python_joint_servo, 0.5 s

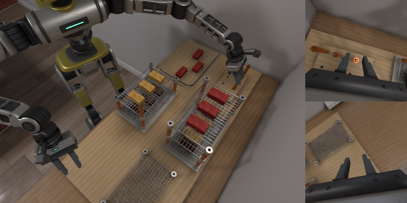R joints 111 49 -117 98 -104 59 59, 566 -255 187, 50 -4 -87, -8 -100 0, 36. L joints 79 58 -84 50 -101 55 17, 599 562 113, 46 18 -87, 37 -93 0, 36. Torso joints 396. Base. Camera 840 -101 828, -44 28 -85, 56 83 -1
right.servo_j([1.941, 0.847, -2.049, 1.715, -1.811, 1.036, 1.037])
right.gripper.move(0.036)
left.servo_j([1.372, 1.007, -1.461, 0.869, -1.759, 0.954, 0.293])
left.gripper.move(0.036)
torso.move(0.396)
base.move(0.000, 0.000, 0.000)

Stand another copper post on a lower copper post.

left.servo_j([1.279, 0.918, -1.447, 0.714, -1.714, 0.853, 0.220])
